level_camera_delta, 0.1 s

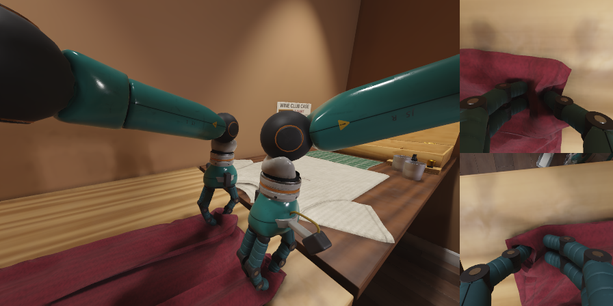R 65 264 210, -7 100 -4, -88 -8 -47, 14, tips 0 -15 145, 12 16 146, -12 17 146. L -30 264 360, -6 100 -4, 88 8 46, 20, tips 0 18 145, 12 -19 146, -12 -19 146. Base. Head 0 14. Camera 287, 0 24 97, 100 0 0

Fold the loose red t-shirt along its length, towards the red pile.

R502496501501500499518t500488501i500509501m500508500 L501495501501500499513t500508500i500493500m500494500 B500500500 E500499
